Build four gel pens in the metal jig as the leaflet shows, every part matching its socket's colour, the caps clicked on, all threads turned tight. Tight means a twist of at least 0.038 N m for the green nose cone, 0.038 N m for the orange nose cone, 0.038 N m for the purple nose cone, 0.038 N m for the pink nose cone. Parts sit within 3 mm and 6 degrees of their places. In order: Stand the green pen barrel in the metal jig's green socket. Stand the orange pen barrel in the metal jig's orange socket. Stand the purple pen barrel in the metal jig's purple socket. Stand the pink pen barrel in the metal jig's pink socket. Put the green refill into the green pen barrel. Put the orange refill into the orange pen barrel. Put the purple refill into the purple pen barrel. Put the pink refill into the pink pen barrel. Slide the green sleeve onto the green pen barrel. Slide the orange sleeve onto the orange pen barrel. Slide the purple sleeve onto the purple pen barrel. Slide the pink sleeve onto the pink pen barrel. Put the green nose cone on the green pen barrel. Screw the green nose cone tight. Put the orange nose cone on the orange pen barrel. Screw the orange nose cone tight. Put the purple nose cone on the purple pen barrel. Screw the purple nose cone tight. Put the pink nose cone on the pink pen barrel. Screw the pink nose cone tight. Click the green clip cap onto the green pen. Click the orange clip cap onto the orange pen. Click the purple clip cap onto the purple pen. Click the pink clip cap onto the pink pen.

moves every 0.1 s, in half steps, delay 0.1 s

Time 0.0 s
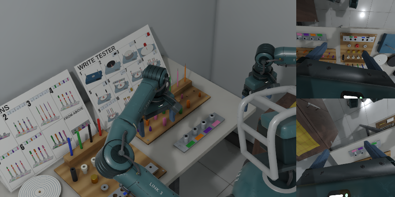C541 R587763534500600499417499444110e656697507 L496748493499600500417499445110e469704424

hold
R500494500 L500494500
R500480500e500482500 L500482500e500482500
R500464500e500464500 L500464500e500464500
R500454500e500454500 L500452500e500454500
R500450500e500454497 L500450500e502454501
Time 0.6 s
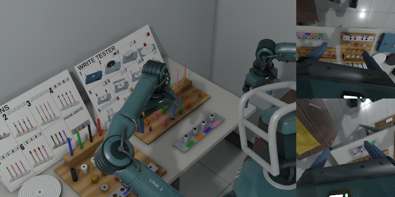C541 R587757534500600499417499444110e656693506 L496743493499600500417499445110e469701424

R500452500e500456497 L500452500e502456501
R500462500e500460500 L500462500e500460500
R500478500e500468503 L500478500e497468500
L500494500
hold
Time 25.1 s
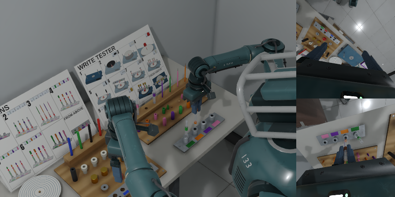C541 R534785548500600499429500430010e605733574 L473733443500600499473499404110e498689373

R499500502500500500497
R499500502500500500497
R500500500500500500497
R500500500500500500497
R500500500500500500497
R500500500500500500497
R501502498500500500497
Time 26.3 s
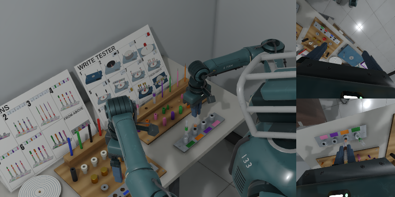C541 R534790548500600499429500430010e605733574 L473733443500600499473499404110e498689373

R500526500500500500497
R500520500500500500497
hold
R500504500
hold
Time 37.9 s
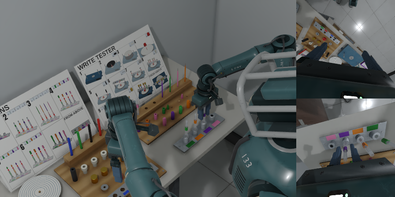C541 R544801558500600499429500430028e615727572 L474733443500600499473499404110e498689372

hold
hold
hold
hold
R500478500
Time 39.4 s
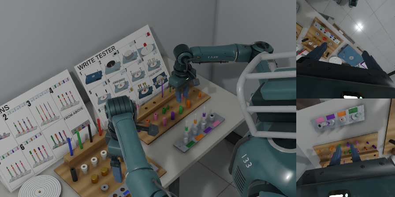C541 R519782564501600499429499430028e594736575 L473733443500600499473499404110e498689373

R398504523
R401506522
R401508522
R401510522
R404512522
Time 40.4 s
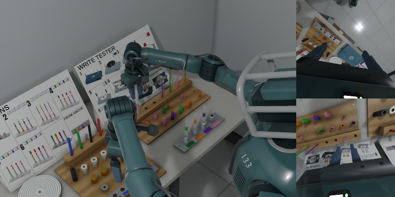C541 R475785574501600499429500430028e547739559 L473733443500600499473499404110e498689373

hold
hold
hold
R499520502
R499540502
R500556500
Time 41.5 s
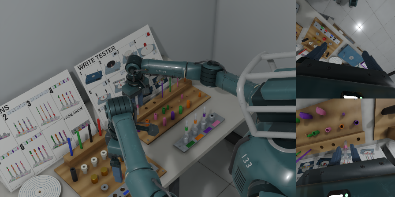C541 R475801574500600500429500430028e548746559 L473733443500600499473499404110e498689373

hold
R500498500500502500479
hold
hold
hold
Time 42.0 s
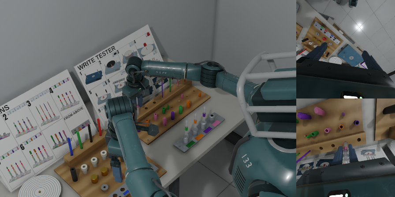C541 R475802574500600500428500431014e548746559 L473733443500600499473499404110e498689373

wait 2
R500500500500500500497
R500500500500500500497
R500500500500500500497
R500500500500500500497
R500500500500500500497
R500500500500500500497
R500500500500500500497
R500500500500500500497
R500500500500500500497
R500500500500500500497
R500494500500500500497
R500462500500500500497
R506430500500500500497
R540430497500500500497
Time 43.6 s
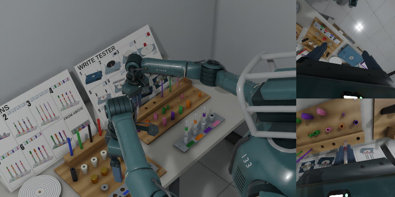C541 R475797574500600500428500431010e548745559 L473733443500600499473499404110e498689373

R576450495500500500497
R602470496500500500497
R612482494
R614488491
R613492489
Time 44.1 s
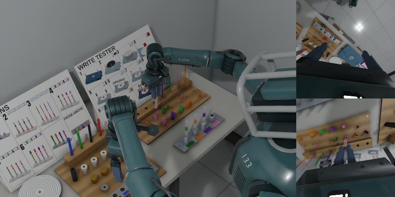C541 R498785572499600500428500430010e569742570 L474733443500600499473499404110e498689373

R613496489
R611498491
R614498491
R614500491
R614504491
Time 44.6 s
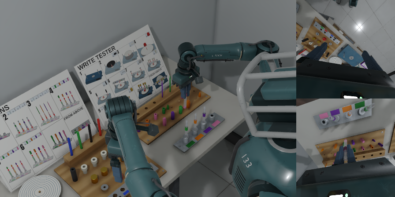C541 R528784570500600500428500430010e600735574 L473733443500600499473499404110e498689373

R611506491
R596508491
R573508492
R542506497
hold
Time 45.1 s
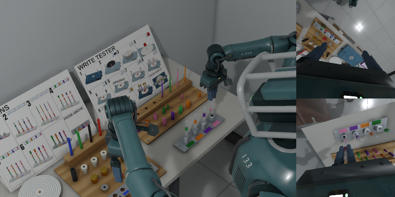C541 R553785567500600500428500431010e626720567 L474733443500600500473499404110e498689372

R500500500500500500497
R500500500500500500497
R500500500500500500497
R499500502500500500497
R499500502500500500497
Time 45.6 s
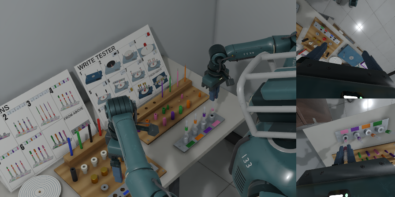C541 R553785567500600499428499430010e628719566 L474733443500600499473499404110e498689373

R500500500500500500497
R500500500500500500497
R500500500500500500497
R500504500500500500497
R500518500500500500497
R500534500500500500497
R500538500500500500497e493512505
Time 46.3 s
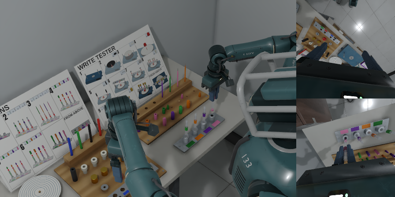C541 R553787567500600499428499430010e627719566 L474733443500600499473499404110e498689373

R500534500500500500497e493512505
R499526502500500500497
R500520500500500500497
R500510500500500500497
hold
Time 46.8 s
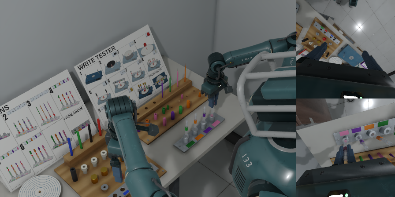C541 R553795568500600499428499431010e626721567 L474733443500600499473499404110e498689372

hold
R500514500
R500526500
R498528499
R498522499
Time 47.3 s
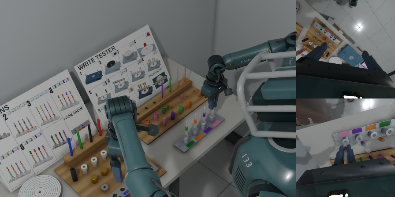C541 R553798568500600499428499430010e625721567 L474733443500600499473499404110e498689372

R500514500
hold
hold
hold
R500504500500500500518
hold
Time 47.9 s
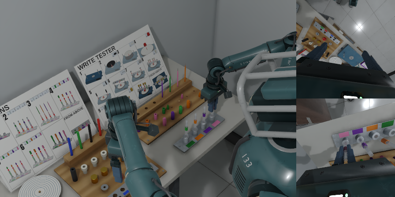C541 R553801567500600499428500430010e624722568 L474733443500600500473499404110e498689372

hold
hold
R500498500
hold
hold
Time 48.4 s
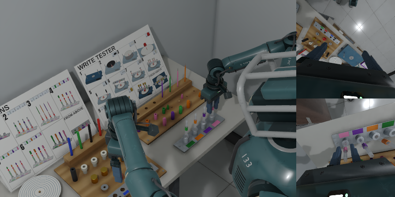C541 R553801567500600499428500430028e624722568 L474733443500600499473499404110e498689372

hold
hold
R500478500500500500494
R500456500
R500442500
R496438505
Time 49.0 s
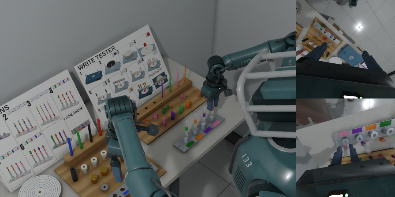C541 R553797567500600499428500431022e625721567 L473733443500600499473499404110e498689372

R476444524
R452454546
R436466561
R431478564
R428486567
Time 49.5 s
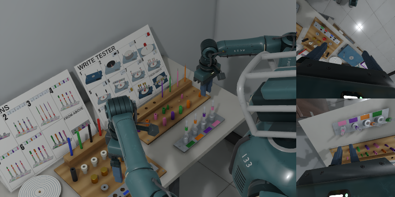C541 R544783576500600499428499430022e619725570 L473733443500600499473499404110e498689372

R428490570
R427494572
R425498570
R427500569
R430504569
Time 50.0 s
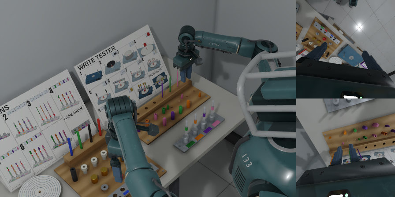C541 R525781595500600499428499430022e596736575 L474733443500600499473499404110e498689372

R440506559
R452508546
R474506527
hold
R500500503
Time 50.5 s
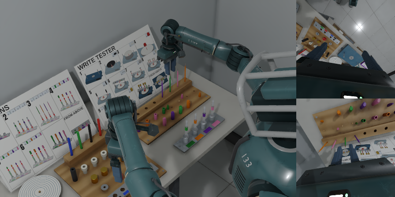C541 R511782608501600499428500430022e575739572 L473733443500600499473499404110e498689372

hold
hold
R499514502
R500528503
R502534501
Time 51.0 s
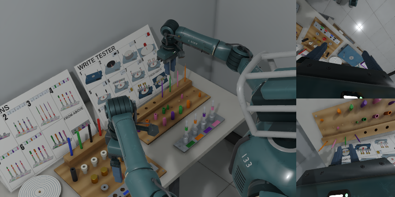C541 R511783609500600500428500430022e575739572 L473733443500600499473499404110e498689372

R500530500
R500518500
R500506500
hold
R500498500500500500478
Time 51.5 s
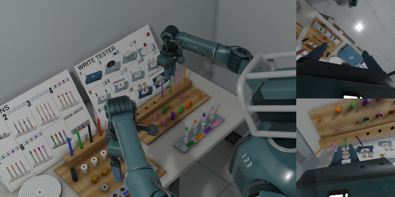C541 R511789609500600500428500430022e576741572 L474733443500600499473499404110e498689372

hold
hold
hold
hold
hold
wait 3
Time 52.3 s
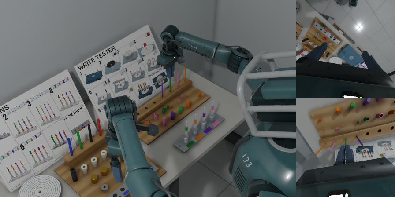C541 R511789609500600500428500430003e576741572 L474733443500600499473499404110e498689372

hold
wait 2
R500462500
R501424496
R507412474
R512422447
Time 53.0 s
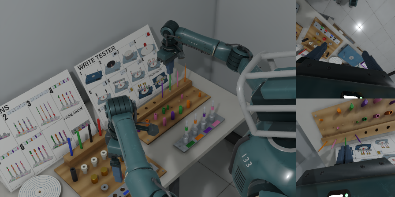C541 R511781609500600500428500430002e575738572 L473733443500600499473499404110e498689372

R518436425
R519450411
R520460404
R520466398
R521472396
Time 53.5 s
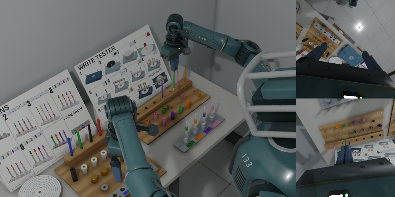C541 R515765589500600500428500430002e584735574 L474733443500600499473499404110e498689372

R521476396
R521480394
R520484392e503484503
R521488394e497484500
R521492396e489486501
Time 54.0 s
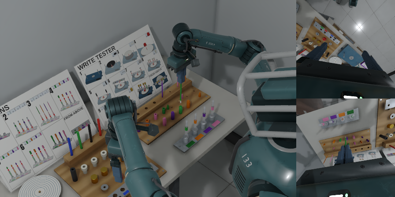C541 R520758560500600500428500430002e587733574 L473733443500600499473499404110e498689372

R516500408e486488501
R513504427
R508504457
R503504484500498500500
R500502497
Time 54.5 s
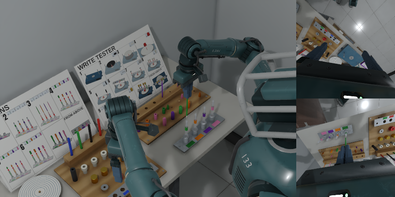C541 R524757539500600499428500430002e584731574 L473733443500600499473499404110e498689373

R500500500500500500500
R499500502
hold
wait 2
R498500499
R498502499
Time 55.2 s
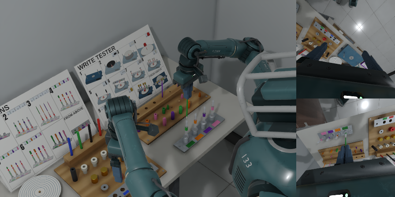C541 R524757539500600499429500430002e584731574 L474733443500600499473499404110e498689372

R498508499
R498514499
R500518500
R500516500
R500514500
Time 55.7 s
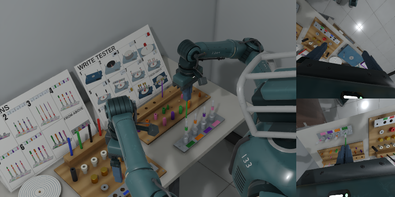C541 R524760539500600499429500430002e584731574 L474733443500600499473499404110e498689372

hold
hold
R502504501
R502496501
R502492501
R500488500
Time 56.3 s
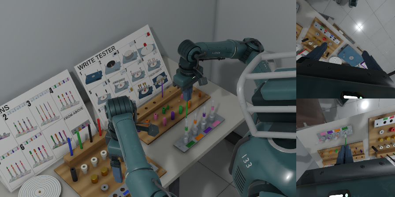C541 R524759539500600499429500430002e584732574 L473733443500600499473499404110e498689372

hold
hold
hold
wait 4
R501500498
R503502497
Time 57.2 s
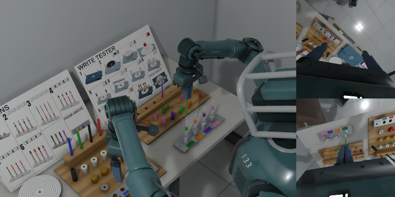C541 R524758539500600499429500430002e584731574 L474733443500600499473499404110e498689373

R501506498
R500512500
R500516500
R500516500
R500510500
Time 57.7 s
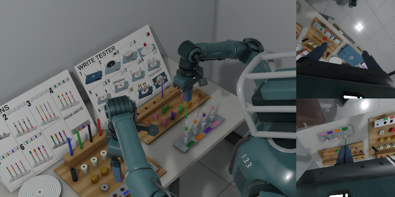C541 R524761538500600499429500430002e584732574 L473733443500600499473499404110e498689373

R500504500
hold
hold
R500520500
R500542500
R500560500
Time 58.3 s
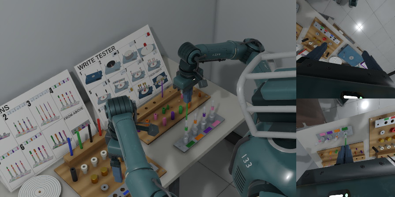C541 R524763538500600499429500430002e585732574 L473733443500600499473499404110e498689373

R500570500
R500576500
R500572500
R500558500
R500540500
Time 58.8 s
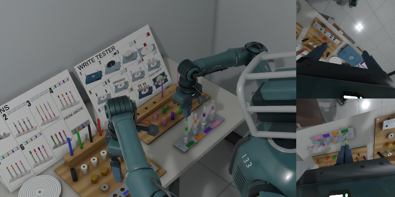C541 R525782538500600499429500430002e589737574 L474733443500600499473499404110e498689372

R500522500
hold
hold
hold
R502502501498500499520
hold
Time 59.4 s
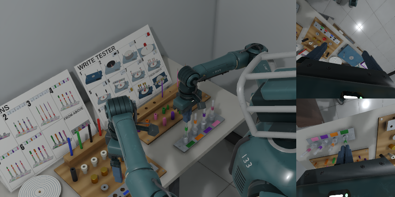C541 R525787538500600500429500430002e590738574 L474733443500600499473499404110e498689372

R500502500500500500500
hold
hold
hold
hold
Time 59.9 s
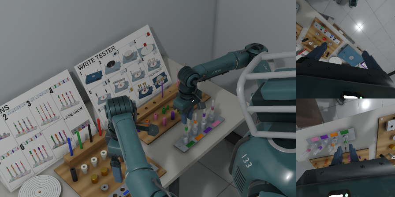C541 R525787538500600499429500430022e590738574 L473733443500600499473499404110e498689372

hold
R500484500
R500468506
R501452533500506500500
R504448565500510500500
R505462589500512500500
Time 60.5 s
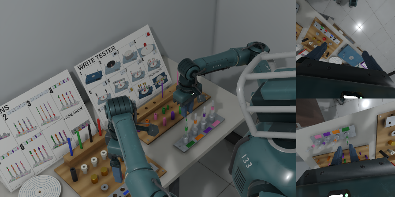C541 R525780543500600499427500432022e591736575 L473733443500600500473499404110e498689373

R504480605500514500500
R506492609500514500500
R506498612501514498500
R505504610503514500500
R503508609502512501500
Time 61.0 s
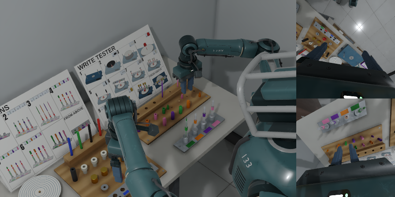C541 R526776572501600499419500442022e599733574 L474733443500600500473499404110e498689372

R503508609500512500500
R503510612500514500500
R502514610503514500500e479502503
R502514610503514500500e469500502
R500514609502512501500
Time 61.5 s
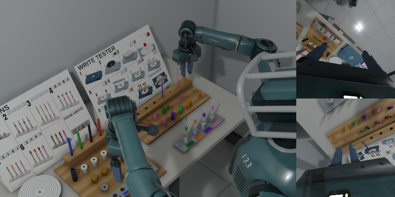C541 R528778602500600500412500452022e597733575 L474733443500600500473499404110e498689372

R502516608502512501500
R501516594503508500500
R499512574
R499506541
R497502513
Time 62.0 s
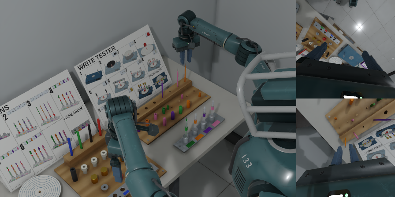C541 R529782626500600500409500459022e583734574 L473733443500600499473499404110e498689373

hold
R497500500500500500500
hold
hold
hold
R501514498
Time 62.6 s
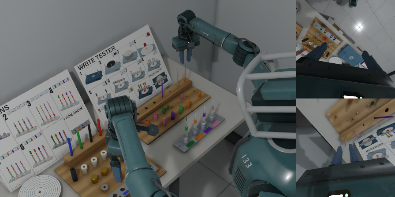C541 R529782627500600500409500459022e581734574 L473733443500600499473499404110e498689373

R501530498
R501534498
R501530498
R501518498
hold
